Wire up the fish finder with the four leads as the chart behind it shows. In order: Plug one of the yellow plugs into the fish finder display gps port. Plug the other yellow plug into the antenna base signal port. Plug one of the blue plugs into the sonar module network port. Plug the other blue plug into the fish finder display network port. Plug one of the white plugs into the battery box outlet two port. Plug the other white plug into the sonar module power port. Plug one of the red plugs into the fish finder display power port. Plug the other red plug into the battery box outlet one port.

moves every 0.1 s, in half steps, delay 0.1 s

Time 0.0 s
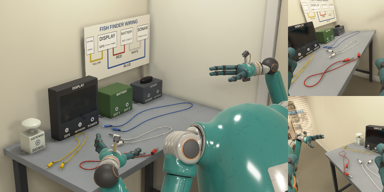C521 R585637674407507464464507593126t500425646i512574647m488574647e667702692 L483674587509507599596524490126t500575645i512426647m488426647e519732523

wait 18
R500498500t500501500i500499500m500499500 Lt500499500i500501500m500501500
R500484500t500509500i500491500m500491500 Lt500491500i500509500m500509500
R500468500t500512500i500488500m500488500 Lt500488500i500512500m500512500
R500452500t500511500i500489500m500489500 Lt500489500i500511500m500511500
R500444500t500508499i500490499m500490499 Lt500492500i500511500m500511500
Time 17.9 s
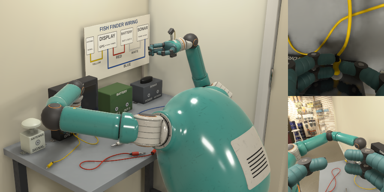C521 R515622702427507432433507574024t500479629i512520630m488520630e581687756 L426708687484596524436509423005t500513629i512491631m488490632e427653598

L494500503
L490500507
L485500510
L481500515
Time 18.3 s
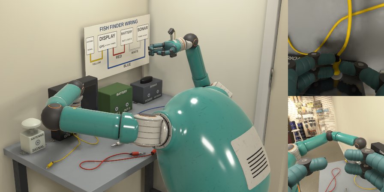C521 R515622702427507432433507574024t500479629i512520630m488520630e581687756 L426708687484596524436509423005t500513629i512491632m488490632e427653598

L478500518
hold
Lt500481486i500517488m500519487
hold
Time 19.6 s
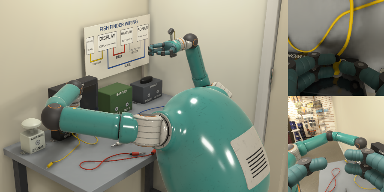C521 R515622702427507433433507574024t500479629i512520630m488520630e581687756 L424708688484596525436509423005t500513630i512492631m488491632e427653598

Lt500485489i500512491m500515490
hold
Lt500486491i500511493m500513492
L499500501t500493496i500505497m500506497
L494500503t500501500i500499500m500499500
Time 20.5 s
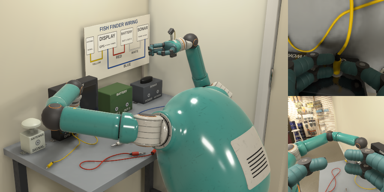C521 R515622702427507433433507574024t500479629i512520630m488520630e582687756 L424708688484596525436509424009t500515630i512489631m488488632e427653599

L508486494t500506500i500488499m500489499e501482496
L517472488t500503500i500492500m500491499e501476490
L523462481i500498500m500497499
L527460476i500501500m500501500
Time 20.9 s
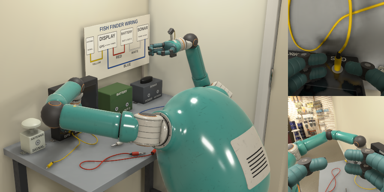C521 R515622702427507433433507574024t500479629i512520630m488520630e582687756 L426704686484596525436509423026t500522630i512479631m488478631e427651597

L522470482m500502500
L510488493
hold
hold
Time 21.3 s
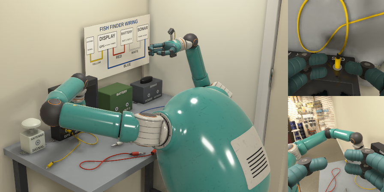C521 R515622702427507432433507574024t500479629i512520630m488520630e582687756 L430699683484596525436509423025t500522630i512480631m488480631e427648594

L500500497501484499500
L497502492500466497500
L494502478500452497500
L489502462501440499500
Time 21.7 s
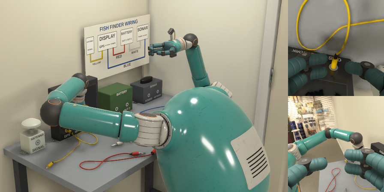C521 R515622702427507432433507574024t500479629i512520630m488520630e582687756 L430699682481596522450510414025t500521630i512480631m488480631e427648595

L482504443501432499500
L478506424503426497500e503490453
L473508412503424497500
L471510405503424497500
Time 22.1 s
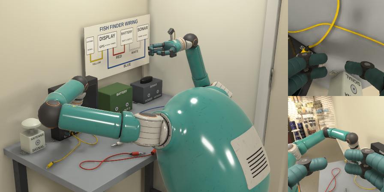C521 R515622702427507432433507574024t500479629i512520630m488520630e582687756 L425700668474596512500513401025t500521630i512480631m488480631e427646588

L471514402503424497500
L471514405503426500500
L473516409503426500500
L476520417503424500500
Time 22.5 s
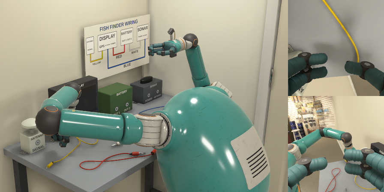C521 R515622702427507432433507574024t500479629i512520630m488520630e582687756 L419704646472596500554515417025t500521630i512480631m488480631e428646574

L481522436503428503500e509498467
L486524454503434503500e505498486
L492520473501446501500
L495516487501458501500
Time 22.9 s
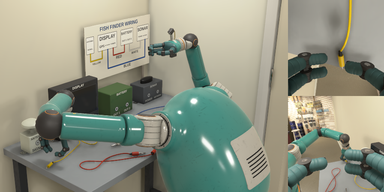C521 R515622702427507432433507574024t500479629i512520630m488520630e581687756 L415708633475596488587517455025t500521630i512480631m488480631e430646565

L498510496501476501500
hold
hold
L497512492500504500500
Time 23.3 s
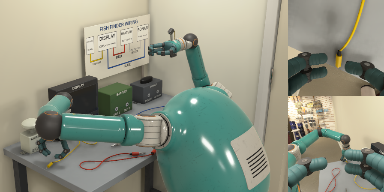C521 R515622702427507433433507574024t500479629i512520630m488520630e581687756 L415710632477596486593518469025t500521630i512480631m488480631e430647566

L494524480500506500500
L494532480
L497534489500502500500
L498530493
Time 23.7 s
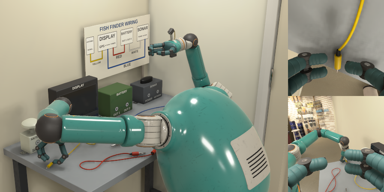C521 R515622702427507433433507574024t500479629i512520630m488520630e581687756 L413715629476596486592518466025t500521630i512480631m488480631e431648563

L500518497
L500510500
L497510500
hold
hold
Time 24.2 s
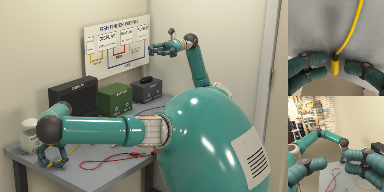C521 R515622702427507432433507574024t500479629i512520630m488520630e581687756 L414718629477596486592517466023t500520628i512480631m488480631e431649563

L497506503t500498502i500505500m500505500
hold
Lt500498502i500505500m500505500
Lt500498502i500505500m500505500
Li500505500m500505500
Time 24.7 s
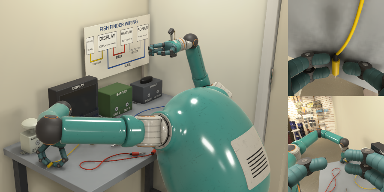C521 R515622702427507432433507574024t500479629i512520630m488520630e581687756 L414718629477596486592517466017t500518628i512484631m488484631e431649563

Lt500498502i500505500m500505500
Lt500497501i500505500m500505500
L497504500t500497501i500505500m500505500
L497498500t500501501i500505500m500506500
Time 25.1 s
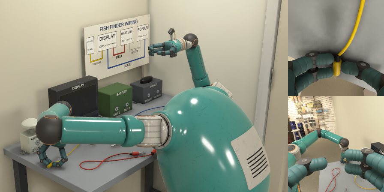C521 R515622702427507432433507574024t500479629i512520630m488520630e581687756 L413718629476596486592518466007t500515629i512490631m488490631e431649563

L499490499t500499499i500502498m500502498
L500480500t500498498
L501472501t500494497i500503498m500502498
L500468500t500494498m500504499
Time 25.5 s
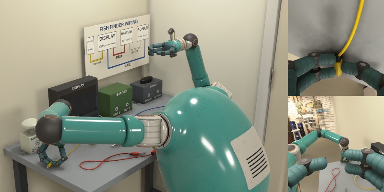C521 R515622702427507432433507574024t500479629i512520630m488520630e581687756 L413716629476596486592518466006t500515629i512492630m488492631e431648563

L499468501i500504499
L499480501t500494497m500505497
Li500505498m500506497
hold
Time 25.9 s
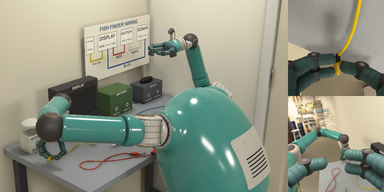C521 R515622702427507433433507574024t500479629i512520630m488520630e581687756 L413710629476596486592518466006t500514629i512492631m488492631e431647562

hold
L500498500500512500500t500492495i500506497m500507496
L501496501499526499500t500491495m500508496
L500496503499538499500i500507496m500508495
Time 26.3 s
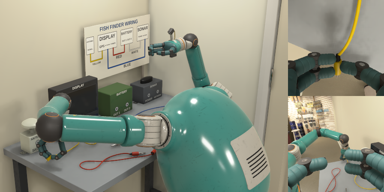C521 R515622702427507433433507574024t500479629i512520630m488520630e581687756 L413710629476596487591518463005t500514629i512492631m488492631e431647562

L499496507499546499500t500490494m500509495
L498496511497552497500e505490488
L496496519497558497500t500489493i500508496
L495494523499560499500
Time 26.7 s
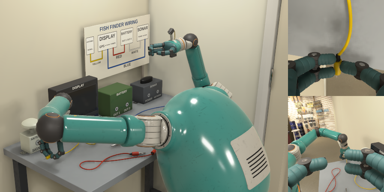C521 R515622702427507432433507574024t500479629i512520630m488520630e581687756 L413709631474596494574516434005t500514630i512492631m488492631e432645560

L495496523499558499500t500488493m500510494
L495498526497558500500
L495498528497558500500t500487492i500509495m500511494
L494498530497558500500t500487491i500510494m500512493
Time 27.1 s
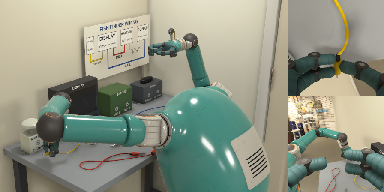C521 R515622702427507432433507574024t500479629i512520630m488520630e581687756 L412708636473596504538514409005t500514630i512492631m488491632e432645559

L491500530497558500500
L488500530497560500500t500486490i500511494m500513492
L490500529499560501500e497500509
L488502527499560501500e497498509
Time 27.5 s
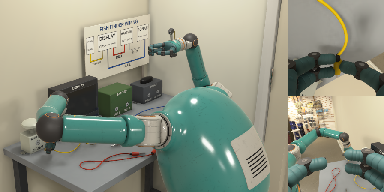C521 R515622702427507432433507574024t500479629i512520630m488520630e581687756 L410708643477596512495512401005t500514630i512492631m488491632e432647561

L487502526499558501500t500485489i500511493m500514491
L488502524499554501500
L488502519499550501500
L488502513500542503500
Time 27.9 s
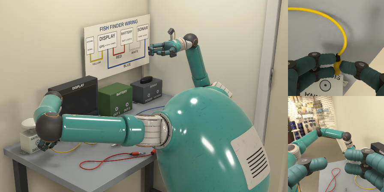C521 R515622702427507433433507574024t500479629i512520630m488520630e581687756 L408708649482596520454510412005t500514630i512492631m488491632e431647563

L490502510500532503500
L495502506500518500500
L499500501500506500500
hold
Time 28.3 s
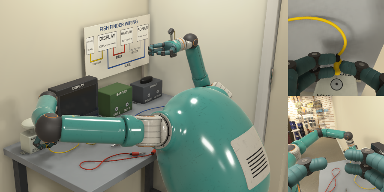C521 R515622702427507433433507574024t500479629i512520630m488520630e581687756 L406708651487596524434509425005t500514630i512492631m488491632e430648564

hold
L493500507500498500500
L485500513500496500500
L485500513
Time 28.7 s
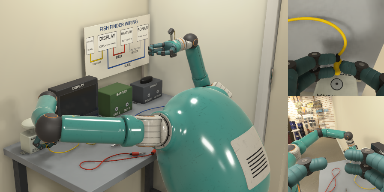C521 R515622702427507432433507574024t500479629i512520630m488520630e581687756 L406708652486596524434509425005t500514630i512492631m488491632e430648565

L490500507500498500500
hold
hold
L500500500
